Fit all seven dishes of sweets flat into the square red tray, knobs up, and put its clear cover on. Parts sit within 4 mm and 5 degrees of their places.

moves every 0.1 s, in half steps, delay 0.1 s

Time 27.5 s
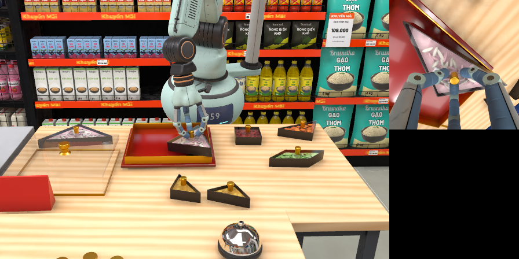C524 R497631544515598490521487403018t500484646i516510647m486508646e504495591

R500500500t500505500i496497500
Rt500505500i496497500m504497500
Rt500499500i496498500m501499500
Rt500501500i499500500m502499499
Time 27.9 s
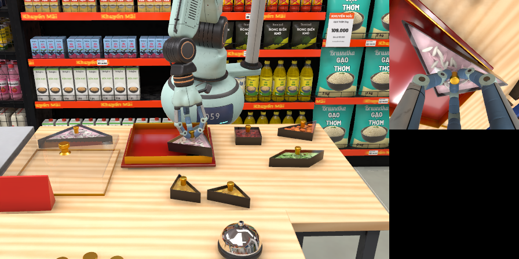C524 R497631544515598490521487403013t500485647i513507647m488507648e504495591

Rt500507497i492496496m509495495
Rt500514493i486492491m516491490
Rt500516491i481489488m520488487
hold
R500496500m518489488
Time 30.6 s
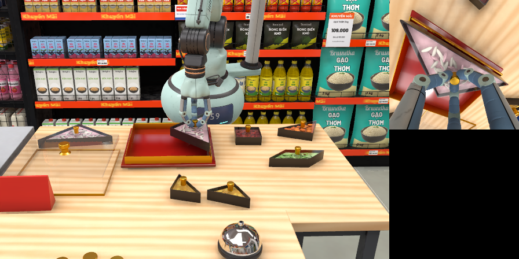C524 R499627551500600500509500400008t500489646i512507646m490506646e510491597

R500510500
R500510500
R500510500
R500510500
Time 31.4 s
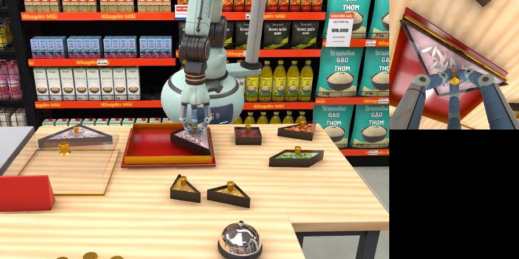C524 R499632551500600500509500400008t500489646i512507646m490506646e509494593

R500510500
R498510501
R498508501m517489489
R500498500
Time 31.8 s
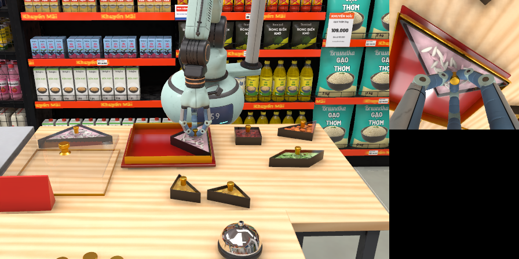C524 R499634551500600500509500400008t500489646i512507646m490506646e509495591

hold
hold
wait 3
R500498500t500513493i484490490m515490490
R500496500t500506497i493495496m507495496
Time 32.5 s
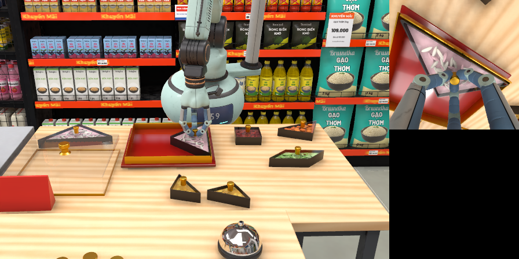C524 R499634551500600500509500400008t500489646i512507646m490506646e509495591

Rt500499500i501500500m499500500
R500496500t500497500i502501500m498501500
R500496500t500496500i504502500m496502500
R500494500t500487500i511507500m488507500
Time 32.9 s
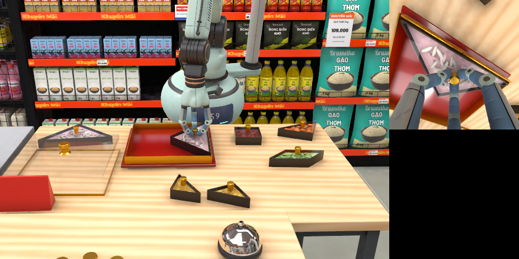C524 R499633551500600500509500400015t500485647i515508646m487508647e509494592

R500490500t500482499i516510499m483510499
R500484500t500487500i510506500m488507500
R500468500t500495500i504502500m495503500
R498456501
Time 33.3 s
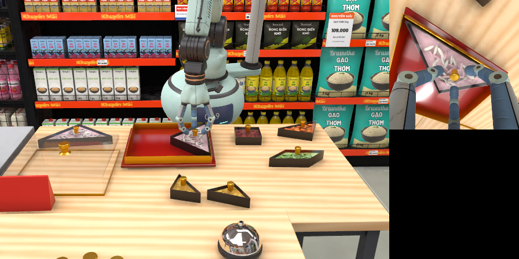C524 R499629551500600500509500400046t500469646i527516646m473515646e509492595

R486458502500504500500
R470466502500512500500
R443476504500522500500
R416486507500532500500
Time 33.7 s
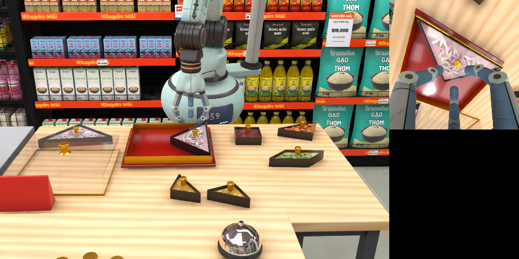C524 R490621552500600499497499400045t500469646i526515646m474515646e508489601

R392492509500542500500
R380496511500546500500
R374500511501548502500
R374500511501550502500
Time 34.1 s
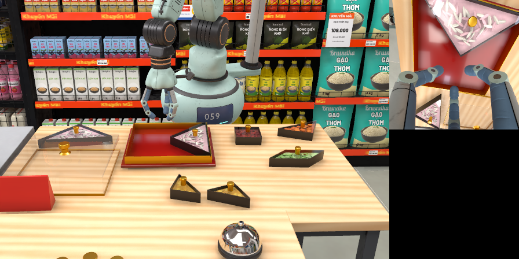C524 R467620554501600499467500406045t500469646i526515646m474515646e498491600

R373502512501550502500
R373502512501548502500
R373502512501550502500
R373502512500550503500
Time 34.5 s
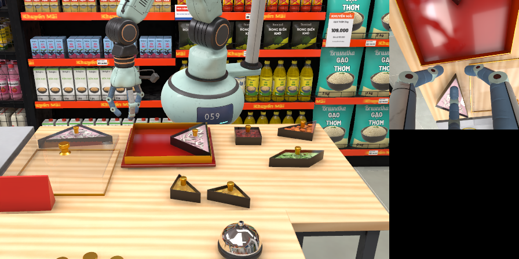C524 R436620557501600500431501428045t500469646i526515646m474515646e484495597

R373504512500548503500
R374506511501548502500
R386510509501544502500
R403518507500538503500
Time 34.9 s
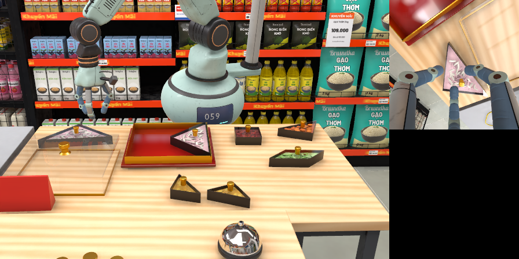C524 R413621559501600500412501452045t500470646i526515646m474515646e468503596

R433526505498526501500
R460530503500516500500
R481528503
R496522501500502503500
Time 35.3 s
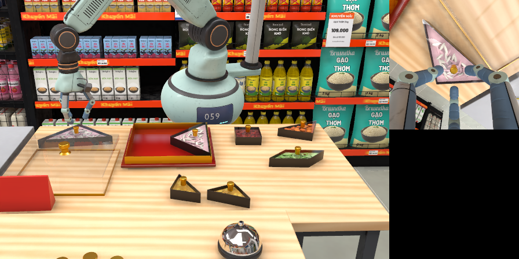C524 R402628560501600500407501465045t500470646i526515646m474515646e460510594

R502514499
R502504499
hold
hold
R501512502t500505500i497498500m504498500
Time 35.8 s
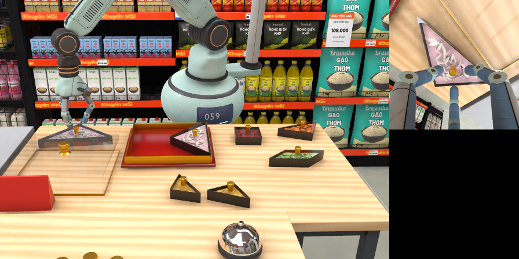C524 R403629560500600500406500465045t500470646i526515646m474515646e460511594

R501524504
R500530503t500505500i496498500m504498500
R500528503t500505500i496498500m504498500
R501522502t500505500m504498500
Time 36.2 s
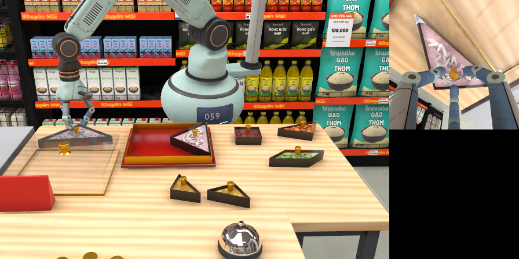C524 R403634561500600500406500465035t500475646i523513646m478513646e458513593

R500514500t500505500i497498500m504497500
Rt500505500i497498500m504497500
Rt500505500i497498500m504497500
Rt500505500i496498500m504498500
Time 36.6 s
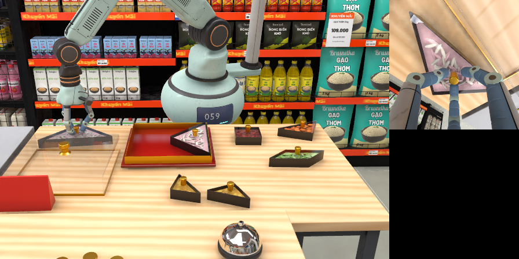C524 R403636561500600500406500465025t500481646i519511646m482510647e457514592

Rt500505500m504498500
Rt500505500i496498500m504498500
Rt500499500i496498500m504498500
Rt500499500m504497500
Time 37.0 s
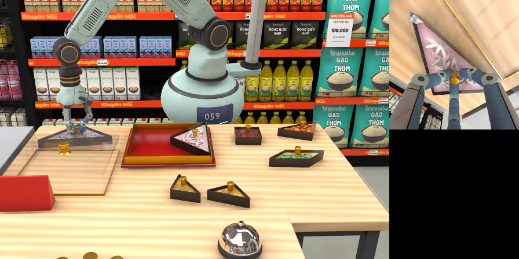C524 R403636561500600500406500465015t500486647i515508646m487508647e457514592

Ri496498501m500500499
Rt500501500i499500500m502499499
Rt500507497i493496496m509495495
Rt500512494i486492491m516491491
Rt500515492i482490488m519489488
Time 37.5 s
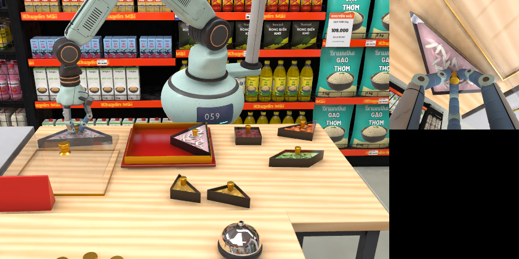C524 R403636561500600500406500465011t500487646i512507646m489507646e457514592

hold
Rt500513493
hold
Ri484491490
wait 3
R500488500
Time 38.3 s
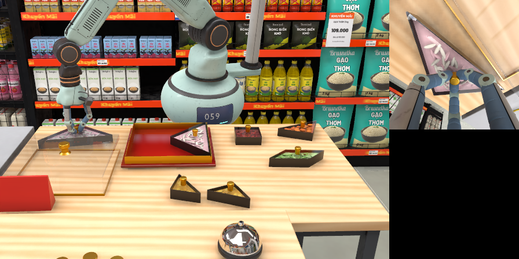C524 R403636561500600500406500465009t500488645i512507645m490506646e457514592

R500472500
R500450500
R503434500
R513434494
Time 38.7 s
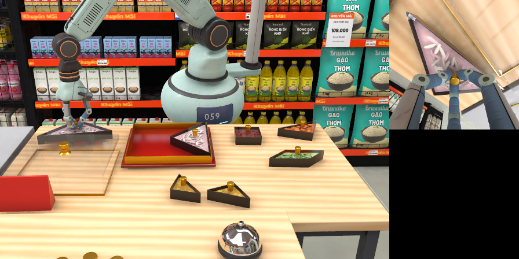C524 R403629561500600500406500465009t500488645i512507645m490506646e461509595

R529444488500502500500
R554460477500504500500
R579472469500504500500
R601484461502504499500
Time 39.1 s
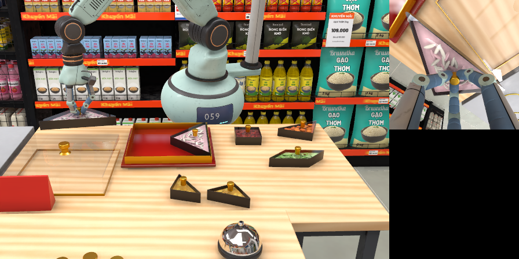C524 R414618556500600500406499467009t500488645i512507645m490506646e471502596

R612490456502506499500
R617494455499508498500
R618498453499506498500
R621498454499506498500
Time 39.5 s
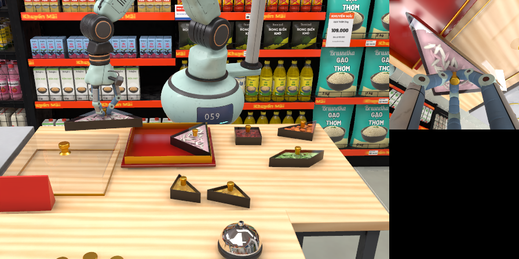C524 R436616548500600500404500471009t500488645i512507645m490506646e484497594

R620498452499506498500
R618498453500506497500
R617500455500506497500
R607504458500506500500
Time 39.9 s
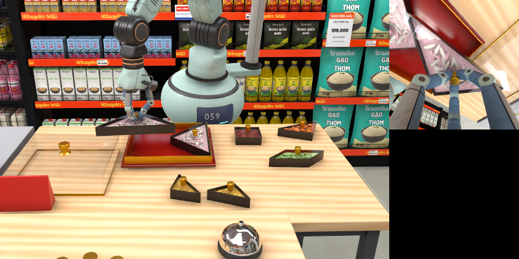C524 R462616538500600500403500475009t500488645i512507645m490506646e496495592

R589508465500506500500
R564516474
R539524484i484492490
R518526493
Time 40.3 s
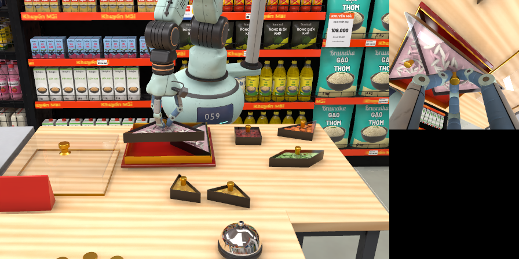C524 R479619531499600500402499478008t500488645i512507645m490506646e502497589

R504524499499502498500
R498514501
hold
hold
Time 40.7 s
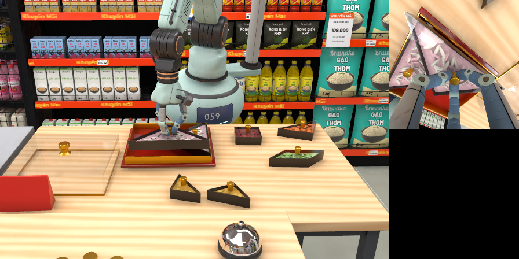C524 R480624531500600500402500479008t500488645i512507645m490506646e501498587

hold
R500500500
R500502500501500502500
R500506500503500503500
R500508500
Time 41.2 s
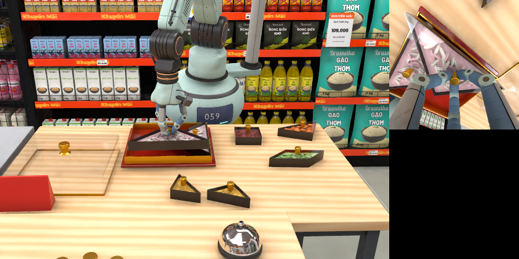C524 R480624531499600501402499479008t500488645i512507645m490506646e501499586

R500508500i484493491m518489488
R500510500
R500510500
R500510500
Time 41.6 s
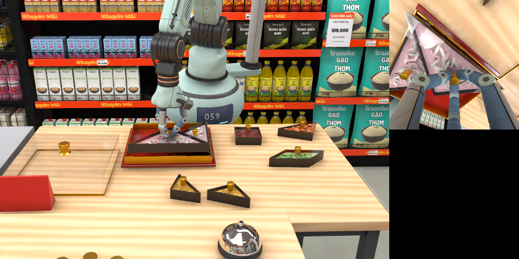C524 R480627530499600501402499479008t500488645i512507645m490506646e501500585

R500510500
R500510500
R500510500
R500510500
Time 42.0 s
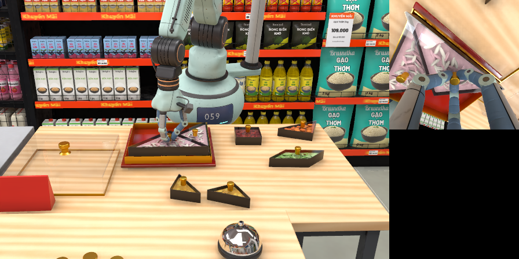C524 R480629530499600501402499479008t500488645i512507645m490506646e501501583

R500510500
R500510500
R500510503
R500510503
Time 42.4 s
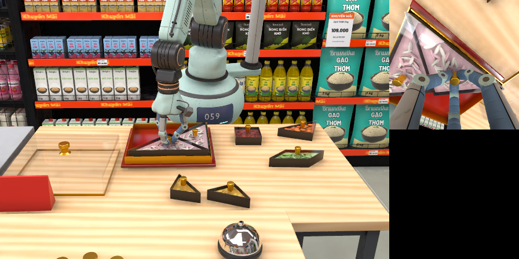C524 R480632530499600501402499479008t500488645i512507645m490506646e500502582

R500510500
R500510500
R500508500
R500504500
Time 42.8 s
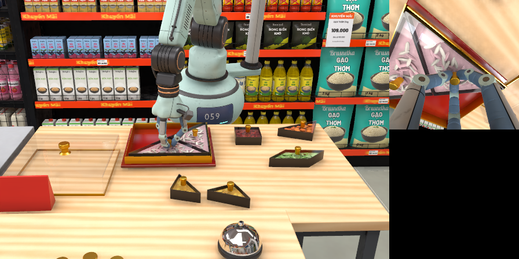C524 R480634531499600501402499479008t500488645i512507645m490506646e500503581

R500498500
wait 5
Rt501507496i490495495m512493493
R500496500t500501499i498499499m502499499
Rt500498500i501501500m499501500
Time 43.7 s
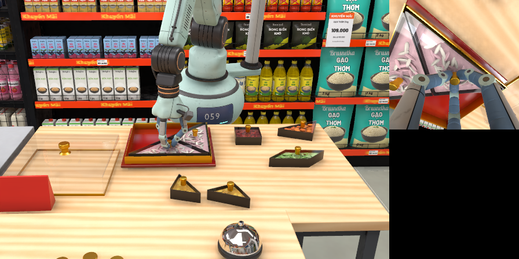C524 R480634531499600501402499479010t500487646i512507646m490506646e500503581

R500496500t500497500i503502500m497502500
R500496500t500492500i507504500m492504500
R500494500t500483500i515509500m484509500
R500490500i512507500
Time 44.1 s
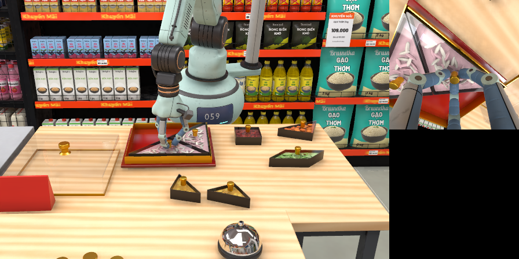C524 R480633531499600501402499479028t500478646i519511646m482511646e500503581

R500484500t500492500i507504500m492505500
R500468500t500498501
R501456502i500500501
R512458505
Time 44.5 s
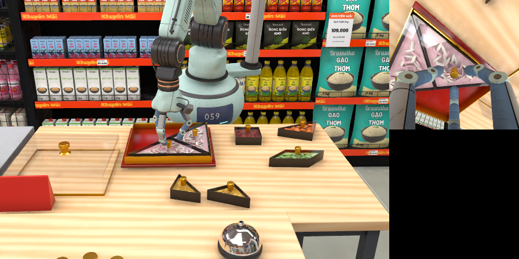C524 R481625531499600501402499479045t500470647i527515647m474516646e501499585

R526468512500496500500
R551476522500490500500
R574484531500486500500
R596490541500482500500
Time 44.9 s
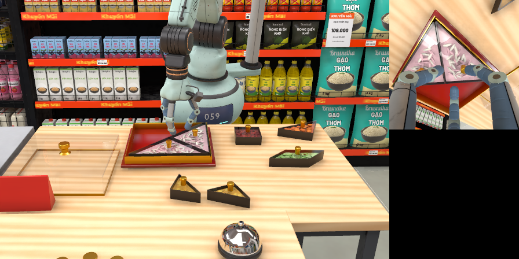C524 R491621535498600500404498473045t500470647i526515647m474516646e507494592

R607494548502480499500
R608498549500480497500
R611500549500480497500
R611500549502480499500
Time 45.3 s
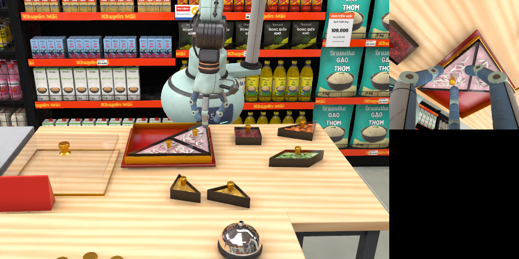C524 R515620546498600500409498459045t500470647i526515647m474516646e516490600

R611500549502480499500
R613500551500480497500
R613500551500480497500
R610500548500480497500
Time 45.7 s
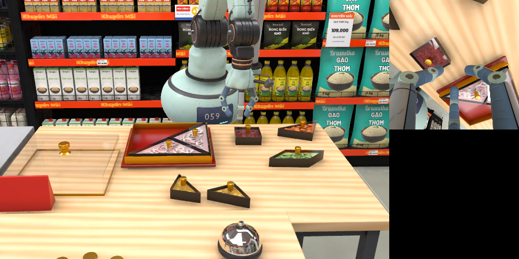C524 R542620558498600499417498444045t500470647i526515647m474516646e523488606

R611500549502478496500
R611500549503478497500
R614502550502480499500
R613502548500480497500
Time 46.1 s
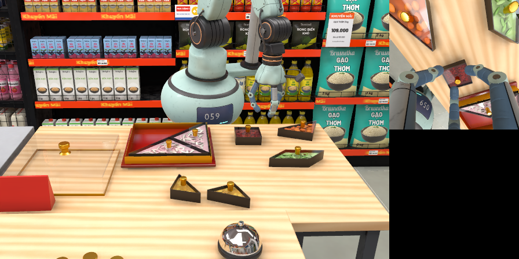C524 R563620567498600499426498433045t500470647i526515647m474516646e531488608

R610504548502480496500
R602510544503482497500
R587518536502484499500
R562526526500488497500
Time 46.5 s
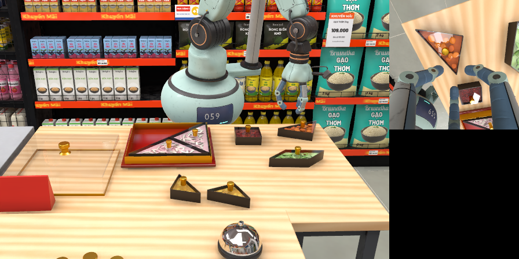C524 R584622577499600500436499423045t500470647i526515647m474516646e541491608

R537530516500494497500
R517528507
R504524502
R500514500
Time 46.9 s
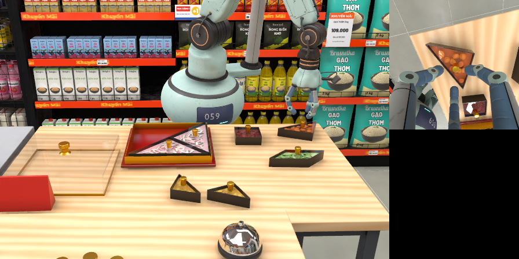C524 R589628579500600500438500421045t500470647i526515647m474516646e547495606

hold
hold
R500512497t500505500i495497500m503498501
R500524494
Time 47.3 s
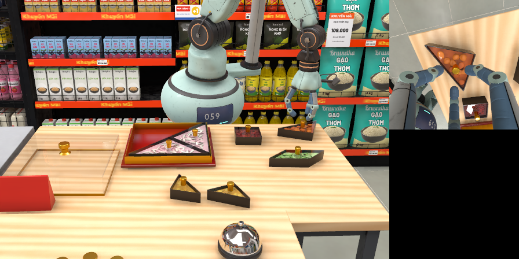C524 R589630579500600500438500421041t500472647i524514647m475515647e548495605

R500532494t500505500i495497500m504497500
R500532497t500505500i495497500m505497500
R502524499t500505500i495497500m505497500
R500512500t500505500i495497500m505497500
